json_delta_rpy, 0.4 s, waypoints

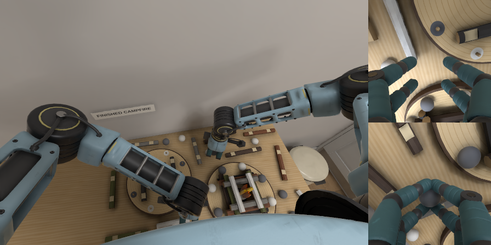R 373 -189 823, 0 0 -100, -89 46 0, 0, tips 20 -3 130, 19 7 131, -19 8 132, -19 -7 131. L 190 -46 830, 1 -1 -100, 96 -27 1, 34, tips 19 25 131, 19 -25 131, -19 -25 131, -19 25 131. Base. Camera 123 -16 1462, 54 -10 -84, -19 -98 0

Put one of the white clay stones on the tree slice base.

{"right": {"position": {"x": -10.0, "y": 107.4, "z": 0.3}, "rotation": {"roll": 0.3, "pitch": -0.2, "yaw": 22.0}, "thumb": {"thumb_x": -1.2, "thumb_y": 6.9, "thumb_z": -3.0}, "index": {"index_x": 0.0, "index_y": -12.1, "index_z": -5.4}, "middle": {"middle_x": 0.0, "middle_y": -12.2, "middle_z": -5.6}, "ring": {"ring_x": 0.0, "ring_y": 12.2, "ring_z": -5.7}}, "left": {"position": {"x": -81.9, "y": 2.7, "z": -21.2}, "rotation": {"roll": 0.2, "pitch": 0.3, "yaw": -20.3}, "index": {"index_x": 0.0, "index_y": 0.2, "index_z": 0.0}, "middle": {"middle_x": 0.0, "middle_y": -0.3, "middle_z": 0.0}, "ring": {"ring_x": 0.0, "ring_y": -0.2, "ring_z": -0.1}}, "base": {"forward": 0.6, "left": 0.0, "turn_left": 0.0}}
